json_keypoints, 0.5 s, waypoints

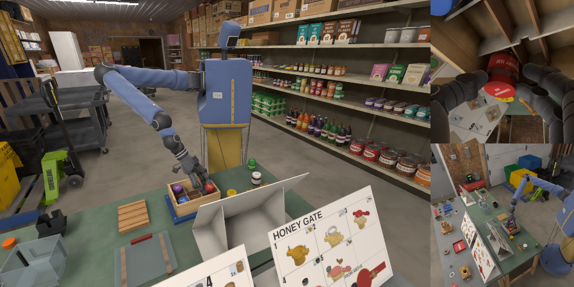R 781 -113 893, 15 53 -83, -99 10 -11, 41, tips 0 -31 177, 15 36 178, -15 29 178. Base. Camera 1525 -39 1485, -90 -3 -44, -2 100 -2
{"arm": {"points": [763.4, -176.8, 992.6, 811.3, -115.9, 896.1, 751.4, -109.9, 889.2], "thumb": [0.0, -30.6, 176.8], "index": [15.2, 36.4, 178.4], "middle": [-15.2, 28.6, 178.5]}, "base": [0.0, 0.0, 0.000]}

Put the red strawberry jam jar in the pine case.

{"arm": {"points": [765.1, -179.2, 970.6, 806.2, -116.3, 874.4, 761.1, -111.3, 869.2], "thumb": [0.0, -19.4, 173.9], "index": [15.2, 35.7, 178.4], "middle": [-15.2, 12.5, 173.6]}, "base": [0.0, 0.1, 0.000]}
